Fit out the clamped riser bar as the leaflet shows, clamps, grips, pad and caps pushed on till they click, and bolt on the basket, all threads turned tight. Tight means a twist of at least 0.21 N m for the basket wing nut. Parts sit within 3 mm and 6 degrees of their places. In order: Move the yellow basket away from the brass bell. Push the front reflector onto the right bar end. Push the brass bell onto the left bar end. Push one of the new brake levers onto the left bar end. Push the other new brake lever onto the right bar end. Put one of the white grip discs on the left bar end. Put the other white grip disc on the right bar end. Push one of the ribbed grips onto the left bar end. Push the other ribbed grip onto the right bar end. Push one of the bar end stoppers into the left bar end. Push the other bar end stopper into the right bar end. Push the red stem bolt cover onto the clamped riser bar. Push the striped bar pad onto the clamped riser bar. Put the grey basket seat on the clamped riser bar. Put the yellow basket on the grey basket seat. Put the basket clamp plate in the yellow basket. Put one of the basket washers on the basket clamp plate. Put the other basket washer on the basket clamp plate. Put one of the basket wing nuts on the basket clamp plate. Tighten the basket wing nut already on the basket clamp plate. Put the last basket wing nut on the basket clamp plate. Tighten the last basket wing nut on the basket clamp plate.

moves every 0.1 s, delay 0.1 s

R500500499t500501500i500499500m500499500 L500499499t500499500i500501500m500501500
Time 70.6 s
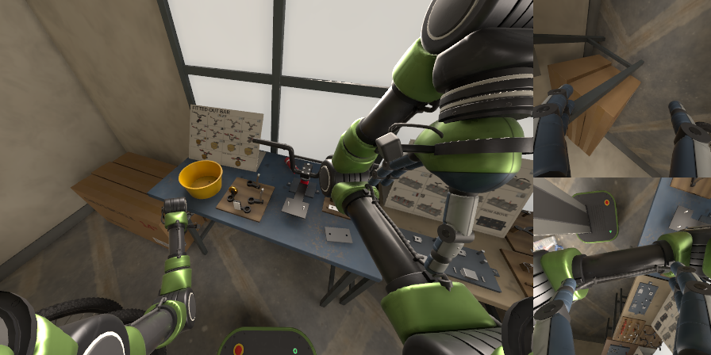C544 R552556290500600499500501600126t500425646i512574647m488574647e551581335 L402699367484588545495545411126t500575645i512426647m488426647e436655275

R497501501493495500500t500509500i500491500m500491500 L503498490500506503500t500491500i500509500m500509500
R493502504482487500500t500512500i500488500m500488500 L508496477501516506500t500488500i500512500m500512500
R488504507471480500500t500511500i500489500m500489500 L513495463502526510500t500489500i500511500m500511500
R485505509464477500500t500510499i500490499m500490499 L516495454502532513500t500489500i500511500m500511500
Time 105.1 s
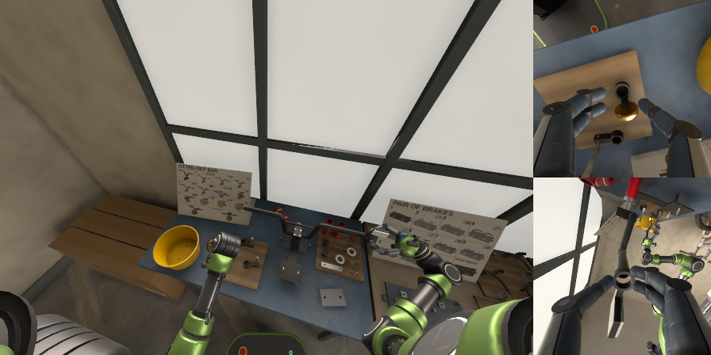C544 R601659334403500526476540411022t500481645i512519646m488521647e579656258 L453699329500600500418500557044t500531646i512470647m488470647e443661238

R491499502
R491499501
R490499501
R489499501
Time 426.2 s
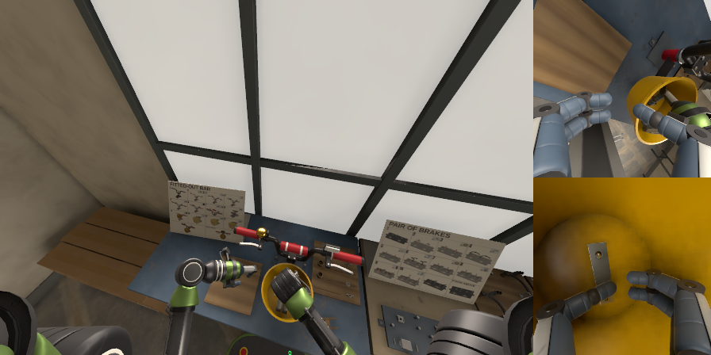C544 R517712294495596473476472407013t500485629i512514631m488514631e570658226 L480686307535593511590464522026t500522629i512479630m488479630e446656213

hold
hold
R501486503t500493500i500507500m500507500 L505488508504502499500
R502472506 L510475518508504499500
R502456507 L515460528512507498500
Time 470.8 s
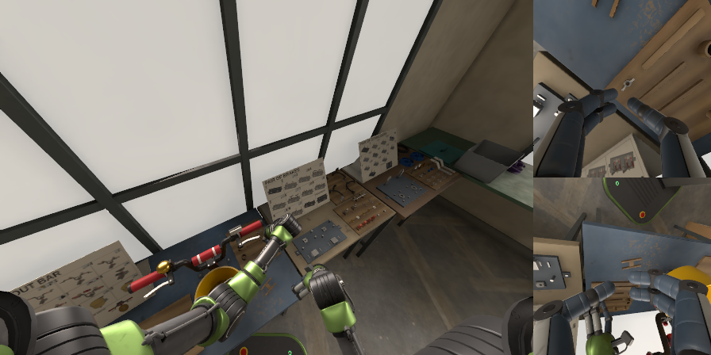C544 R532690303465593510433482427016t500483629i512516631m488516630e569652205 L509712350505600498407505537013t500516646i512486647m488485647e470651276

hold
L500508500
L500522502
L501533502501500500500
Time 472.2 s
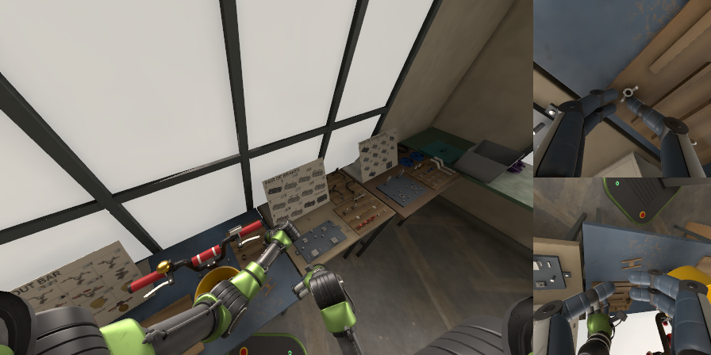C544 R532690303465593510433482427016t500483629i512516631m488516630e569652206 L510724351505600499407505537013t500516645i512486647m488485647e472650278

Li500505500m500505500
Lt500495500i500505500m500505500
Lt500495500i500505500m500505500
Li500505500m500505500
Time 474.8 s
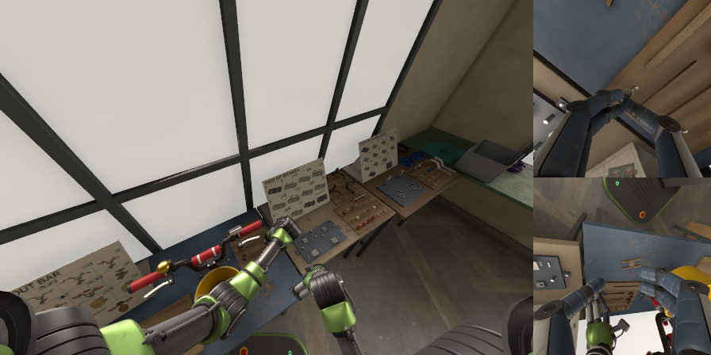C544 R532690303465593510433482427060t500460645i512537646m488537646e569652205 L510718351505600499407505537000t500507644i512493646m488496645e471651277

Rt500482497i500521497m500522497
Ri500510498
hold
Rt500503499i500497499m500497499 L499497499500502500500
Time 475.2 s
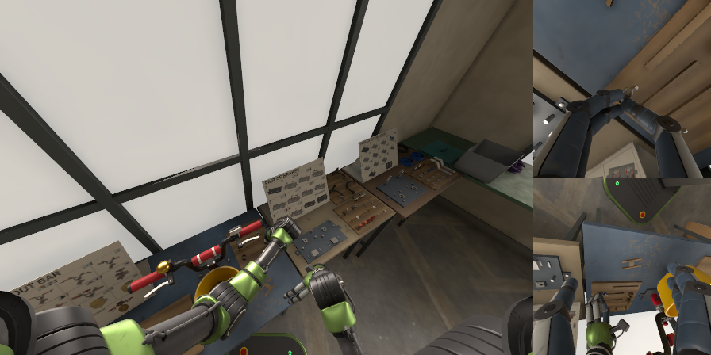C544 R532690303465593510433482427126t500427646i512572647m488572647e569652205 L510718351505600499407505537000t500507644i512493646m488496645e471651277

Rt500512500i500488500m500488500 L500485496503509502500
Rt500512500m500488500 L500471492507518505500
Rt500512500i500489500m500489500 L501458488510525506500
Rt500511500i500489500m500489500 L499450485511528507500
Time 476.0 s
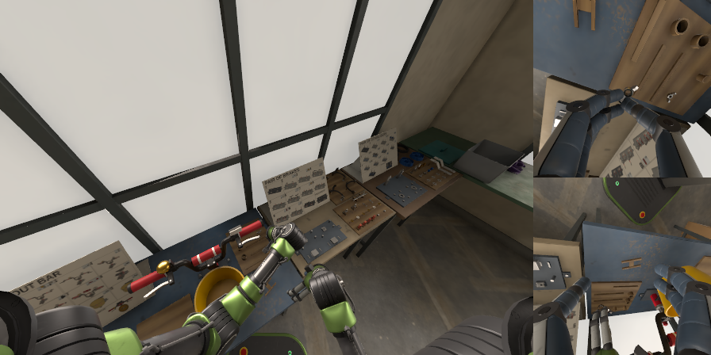C544 R532690303465593510433482427086t500448646i512551647m488551647e569652206 L510700346500599512427491568000t500507644i512493646m488496645e465656265

Rt500511500i500489500m500488500 L490444477512523495500
Rt500511500i500489500m500488500 L487446472512521494500
Rt500512500i500488500m500488500 L479454464511517494500
Rt500512500i500488500m500488500 L469464456509512494500
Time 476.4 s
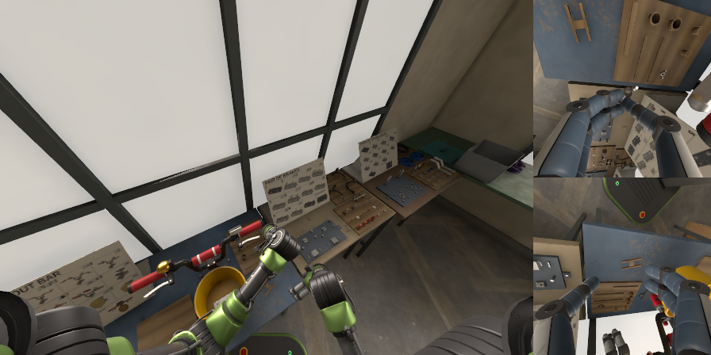C544 R532690303465593510433482427060t500461646i512538647m488538647e569652205 L508683340508597523445485582000t500507644i512493646m488496645e456660254

Rt500513500i500487500m500488500 L458481452503504494500
Rt500513500i500487500m500487500 L450495451498496494500
Rt500512500i500487500m500488500 L445509452492489495500
Rt500510497i500492498m500492498 L444517454489485496500
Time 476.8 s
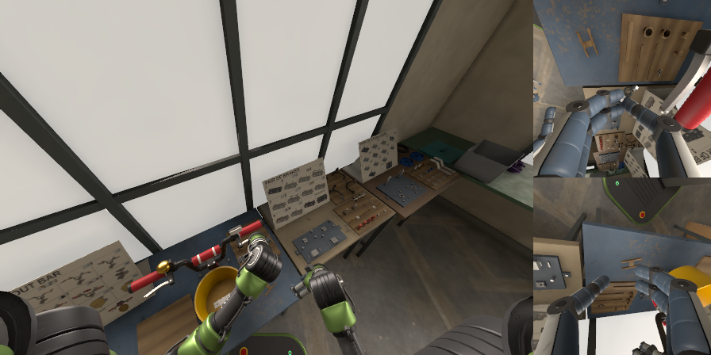C544 R532690303465593510433482427031t500476646i512524647m488524647e569652206 L498675327517595528451483586000t500507644i512493646m488496645e442661241

Rt500503499i500496499m500497499 L444523455487482498500
Rt500509497i500493498m500493498 L445527456486481499500
Rt500517493i500486495m500486495 L446531458485480501500
Rt500501500i500499500m500499500 L448535460485480503500
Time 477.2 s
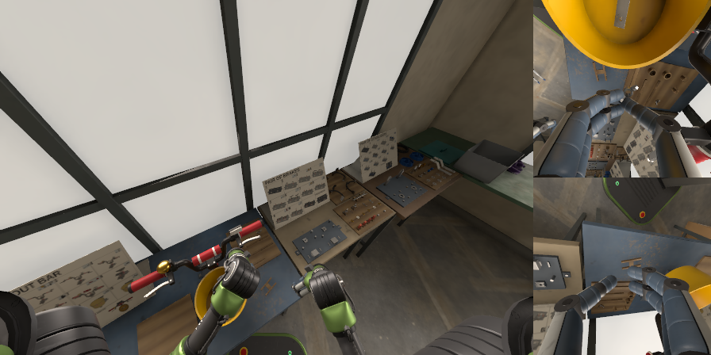C544 R532690303465593510433482427013t500485644i512515646m488516646e569652206 L481681314516597520437495577000t500507644i512493646m488496645e431658227

Rt500493503i500504502m500504502 L449540462485480505500
R500500500 L452543464485480506500
L456544468486481506500
L462540473488483506500
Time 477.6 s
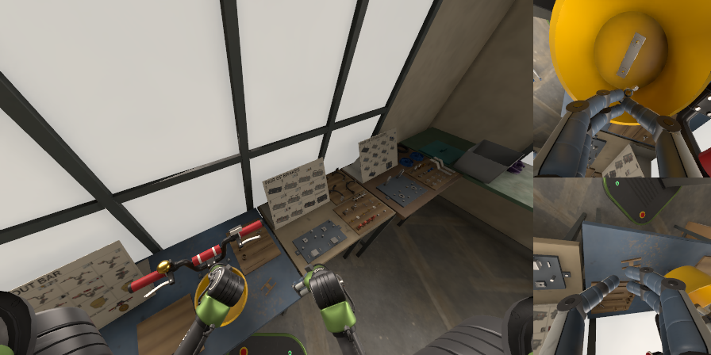C544 R532690303465593510433483427011t500486645i512514646m488514646e570652206 L465692302510599507422503563000t500507644i512493646m488496645e428655216

L474529481
L485516489
hold
L498502498
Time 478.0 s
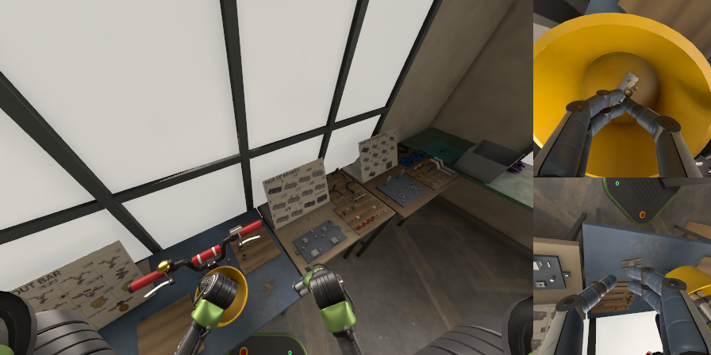C544 R532690303465593510433483427014t500484645i512515647m488515647e569652206 L455702295505600498414505550000t500507644i512493646m488496645e428653211

hold
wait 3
R500500500 L501500501
R500500501
hold
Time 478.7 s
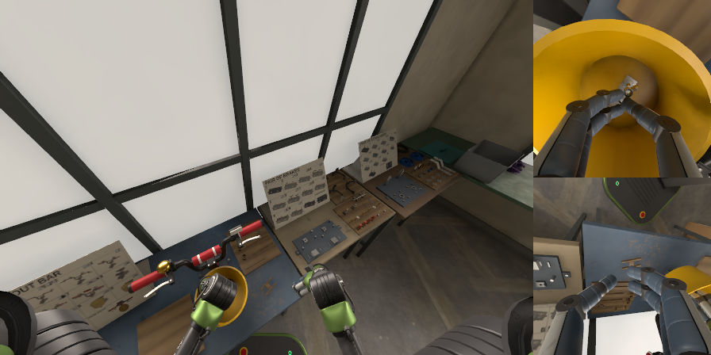C544 R532690303465593510433483427014t500484645i512515647m488515647e569652206 L455703294504600498414505550000t500507644i512493646m488496645e428653210

hold
L500500500t500497499i500506498
hold
hold
L499509500
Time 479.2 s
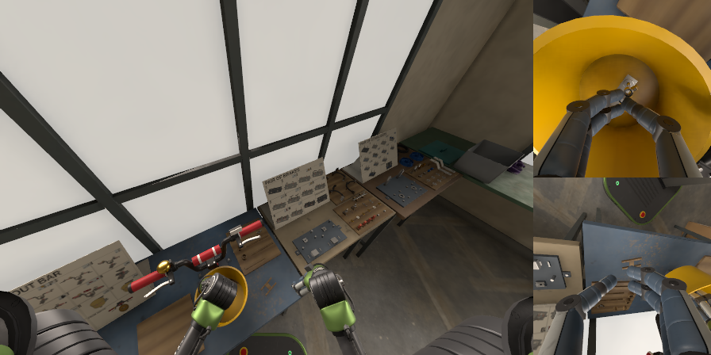C544 R532690304465593510433483427014t500484645i512515647m488515647e569652206 L455703295504600498414505550000t500507645i512494646m488496645e428653211

L499517500
L499517500
hold
hold
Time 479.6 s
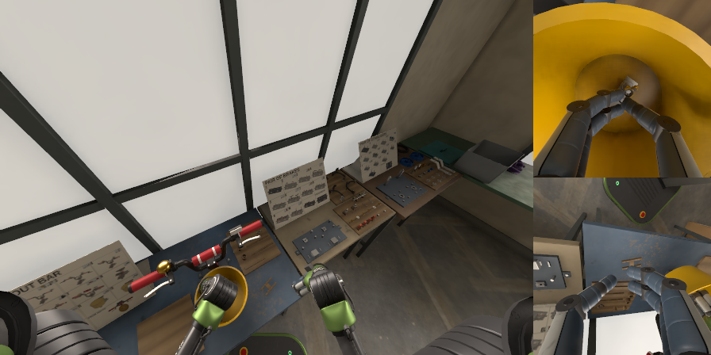C544 R532690304465593510433483427014t500484645i512515647m488515647e569652206 L454707295504600497414505550000t500507645i512494646m488496645e429653210

L500502499
hold
hold
L500502500
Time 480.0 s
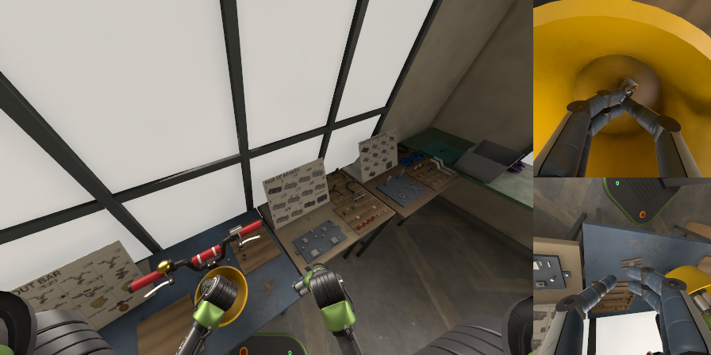C544 R532690304465593510433483427014t500484645i512515647m488515647e569652206 L454708295504600498414505550000t500507645i512494646m488496645e428653210

L500504500
L500505500
L500504500
hold
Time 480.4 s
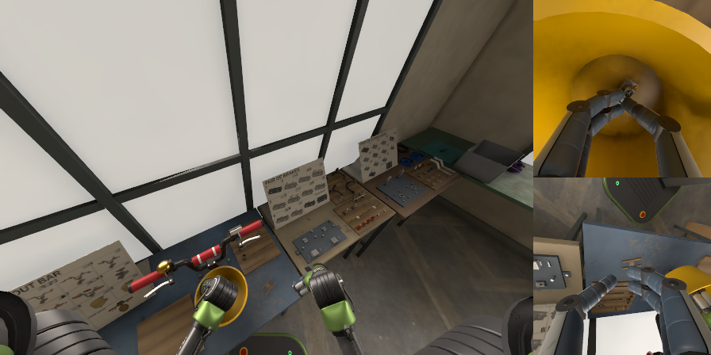C544 R532690304465593510433483427014t500484645i512515647m488515647e569652206 L454709295504600498414505550000t500507645i512494646m488496645e428653210

hold
hold
L500502500
L500503500
L500503500
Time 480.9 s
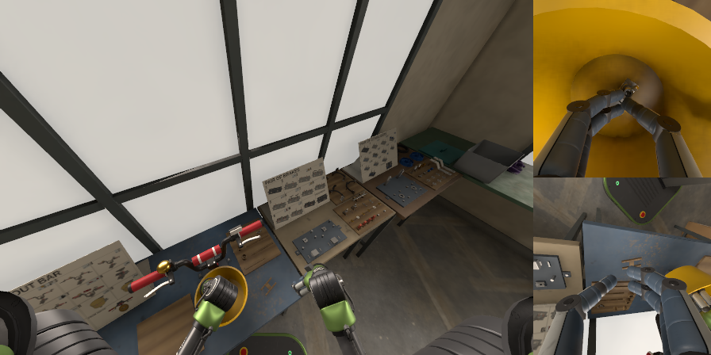C544 R532690304465593510433483427014t500484645i512515647m488515647e569652206 L454710295504600498414505550000t500507645i512494646m488496645e428653210

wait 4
Lt500498500i500503499m500501500
Lt500501500i500501500m500501500
Lt500502500i500498500m500498500
Lt500503500i500497500m500497500
Lt500504500i500496500m500495500
Lt500509500i500491500m500491501
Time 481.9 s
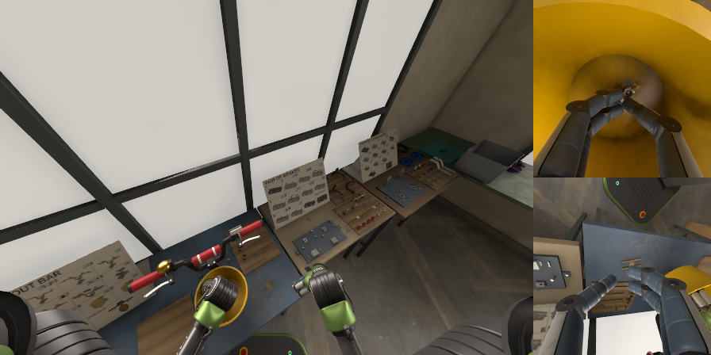C544 R532690304465593510433483427014t500484645i512515647m488515647e569652206 L454710295504600498414505550000t500509645i512492647m488495645e428653210

Lt500515500i500488500m500486501
Lt500511500
Lm500492501
L500500500t500501501
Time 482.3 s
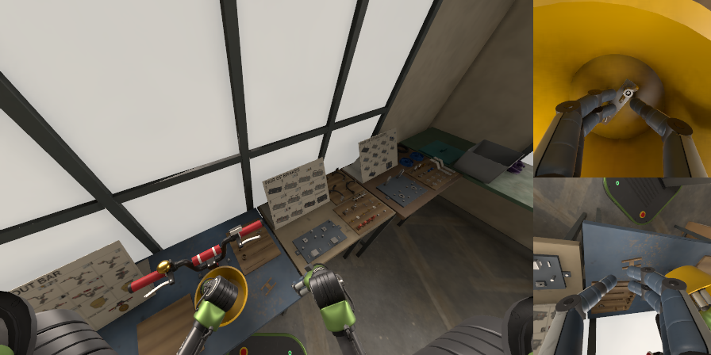C544 R532690304465593510433483427014t500484645i512515647m488515647e569652206 L454710295504600498414505550022t500521645i512482647m488483646e429653210

Lm500498500
hold
Lm500499500
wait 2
L500498499495500498500
L500496499491501495500
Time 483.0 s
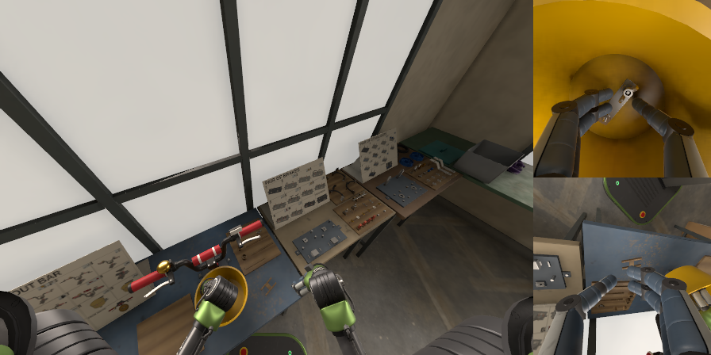C544 R532690304465593510433483427014t500484645i512515647m488515647e569652206 L454710295504600497414505550026t500522646i512479647m488479647e429653210

L499494499487502493500
L500494499486503492500
L503495499489502492500
L507496499493502491500
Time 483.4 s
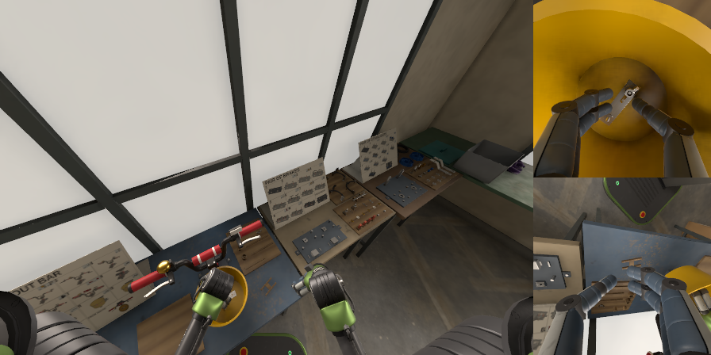C544 R532690304465593510433483427014t500484645i512515647m488515647e569652206 L454709294511598485415517550026t500522646i512479647m488479647e433655212

L510497498496501491500
L511498496497501491500
L510498493495500492500
L508499491493500493500
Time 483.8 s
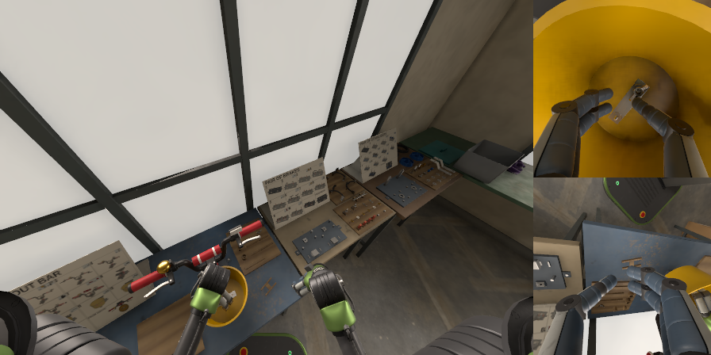C544 R532690304465593510433483427014t500484645i512515647m488515647e569652206 L457708293520596480418528550026t500522646i512479647m488479647e436655214

L505499489491500495500t500499499
L503499488490501497500
L500499487490501500500t500497499
L497500487491501503500t500497499
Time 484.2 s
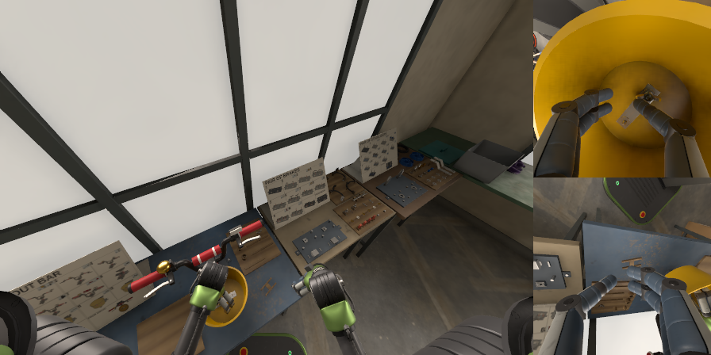C544 R532690304465593510433483427014t500484645i512515647m488515647e569652206 L459708290525593471420536548028t500524646i512479647m488479647e438656214

L494500488492500505500t500497499
L491501490493500507500
L489501492495500509500t500499500
L487502495497500510500t500501501
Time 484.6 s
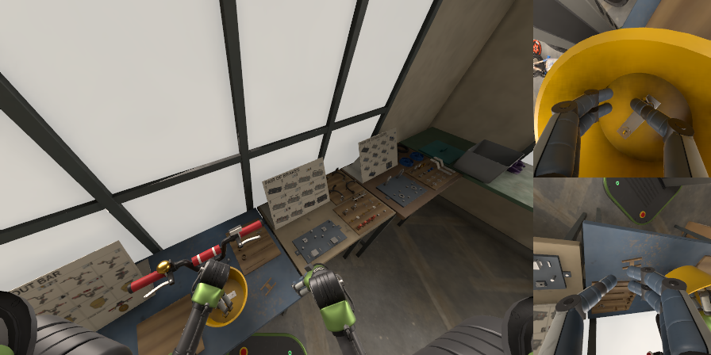C544 R532690304465593510433482427014t500484645i512515647m488515647e569652206 L457708287520591464418536545023t500519644i512479647m488479647e438657216

L487502498500500510500
L487502502502500510500t500504502
L488503505505500508500t500506502
L490503507507500507500t500508502
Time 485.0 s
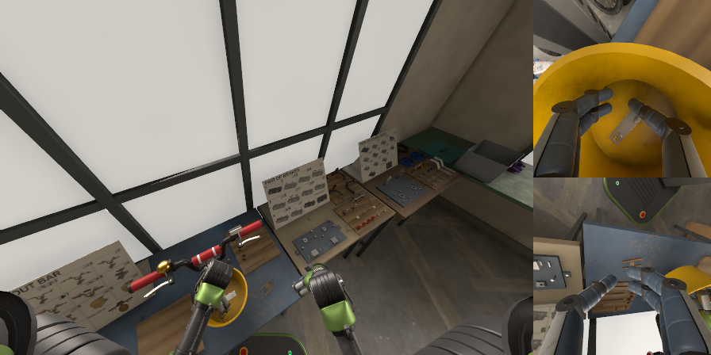C544 R532690304465593510433482427014t500484645i512515647m488515647e569652206 L454708287511592463415528546020t500516644i512479647m488479647e437657217

L492503509508500505500t500509502
L495502511509500503500t500510503
L499501513510500500500t500510503
L503500513510501498500
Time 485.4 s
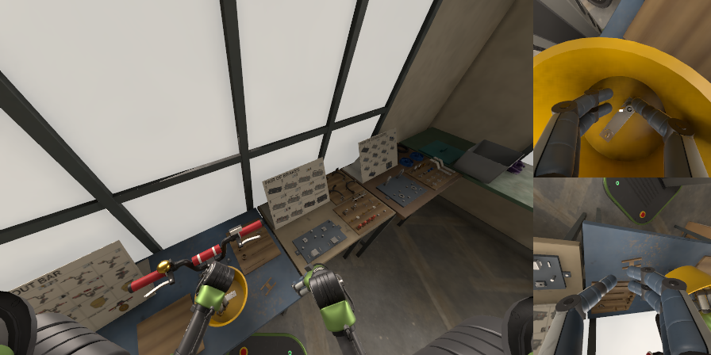C544 R532690304465593510433483427014t500484645i512515647m488515647e569652206 L452709290506595471414520547027t500523646i512479647m488479647e436656217

L506500511509501495500
L509499509507501493500t500500499
L511499505505500491500t500498499
L512498503503500490500t500496499
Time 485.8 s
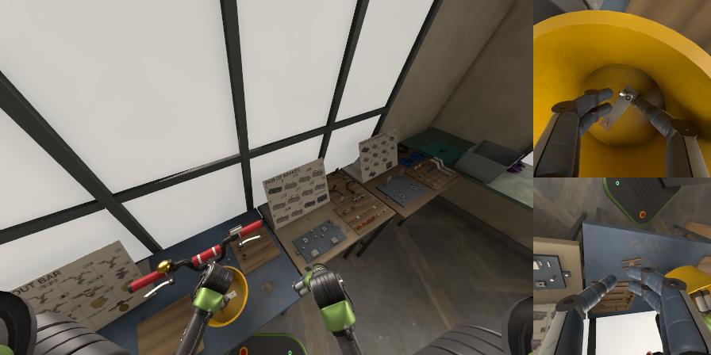C544 R532690304465593510433483427014t500484645i512515647m488515647e569652206 L454709293510597479416520550032t500529647i512479647m488479647e436656215

L512498499500500490500t500495499
L511498497498501491500t500494498
L510498494495501492500t500493498
L509499491493501493500t500493498
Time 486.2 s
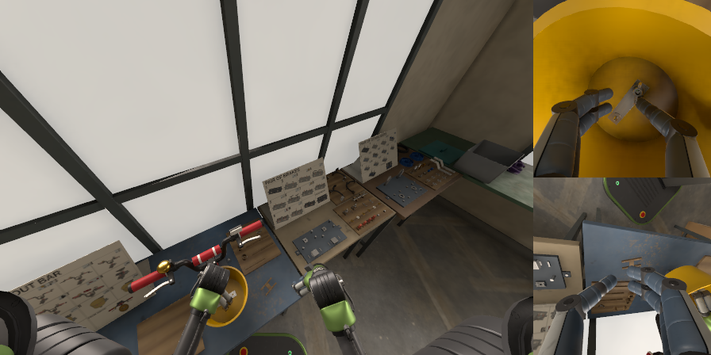C544 R532690304465593510433483427014t500484645i512515647m488515647e569652206 L457708293520596480418528550030t500527646i512479647m488479647e437655213

L507499489491501495500t500493498
L504499487490500497500t500493499
L500499487490500500500t500493499
L497500487491500503500
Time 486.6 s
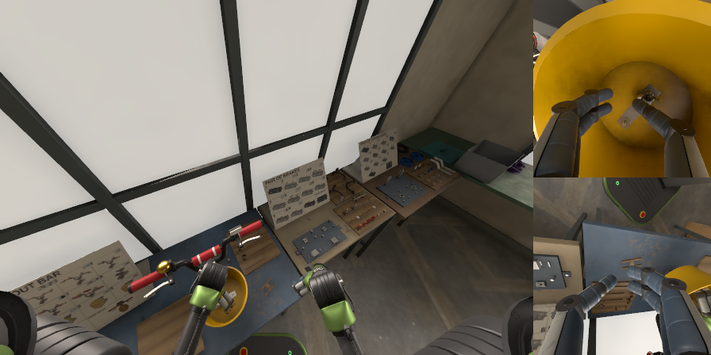C544 R532690304465593510433483427014t500484645i512515647m488515647e569652206 L459708290525593471420536548025t500521645i512479647m488479647e438656214

L494500489492500505500
L491501490493500507500t500499500
L489501493495500509500t500502500
L488502495497501510500t500503501
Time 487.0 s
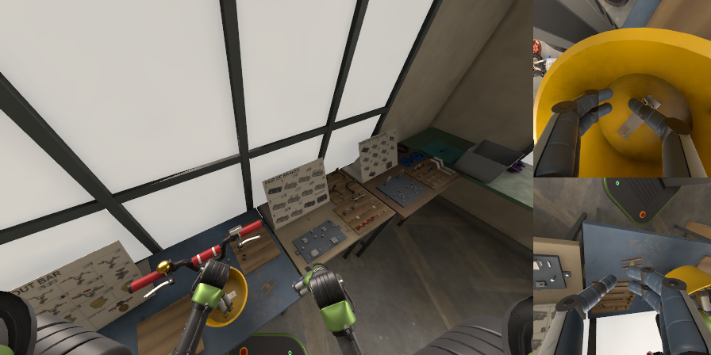C544 R532690304465593510433483427014t500484645i512515647m488515647e569652206 L457708287520591464418536545020t500517644i512479647m488479647e438656216

L487502499500501510500t500505501
L488502502502501509500t500506502
L489502505505500508500t500507502
L490502508507500507500t500508502
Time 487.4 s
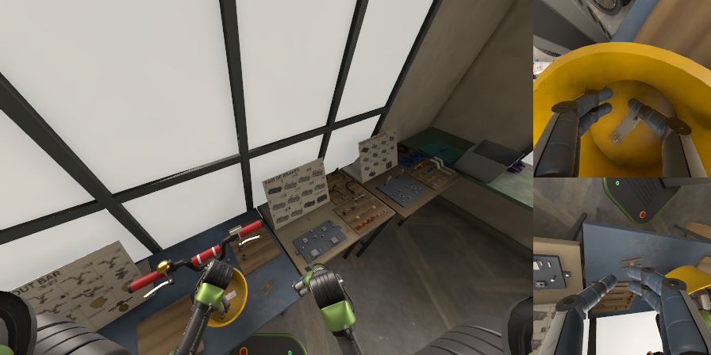C544 R532690304465593510433482427014t500484645i512515647m488515647e569652206 L454708287511592463416528546020t500516644i512479647m488479647e437657217

L492502510508500505500t500509502
L495502511509500503500t500510502
L499502512510500500500t500510502
L503501512510500498500
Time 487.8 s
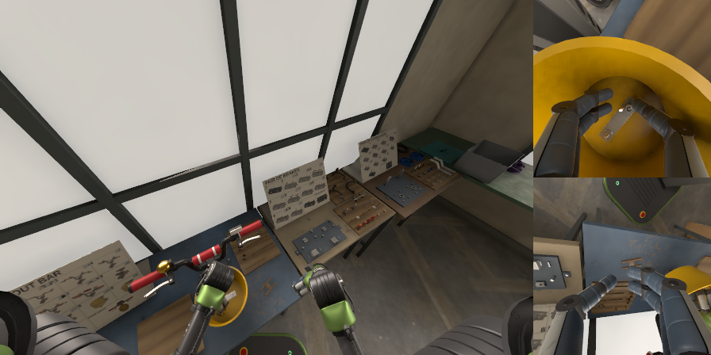C544 R532690304465593510433483427014t500484645i512515647m488515647e569652206 L452709290506595471414520548027t500524646i512479647m488479647e436656217

Lt500503501
L503499506
L502499502502500499500t500498500
Lt500496499
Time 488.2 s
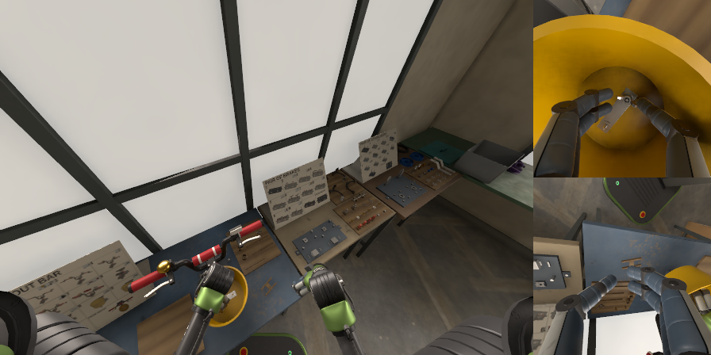C544 R532690304465593510433483427014t500484645i512515647m488515647e569652206 L453709293507597478415518549033t500529647i512479647m488479647e436656215

L500500500t500494499
L500500500t500493499
L501500500t500492499
L504500501501501497500t500491498
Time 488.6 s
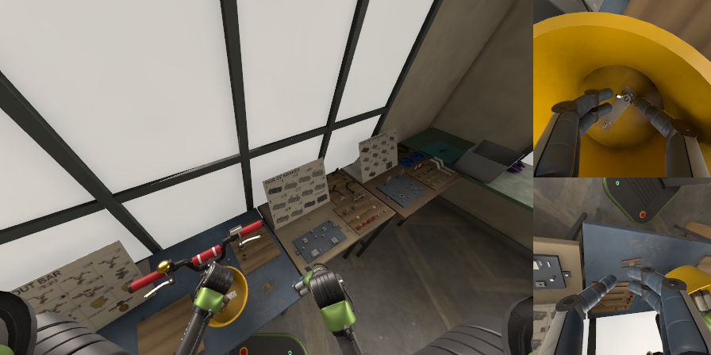C544 R532690304465593510433483427014t500484645i512515647m488515647e569652206 L453709293508597478415518549031t500528647i512479647m488479647e436656215

L507499503503501495500t500491498
L510499502503501492500t500491498
L512498501502501491500t500491498
L512498498500501490500t500492498
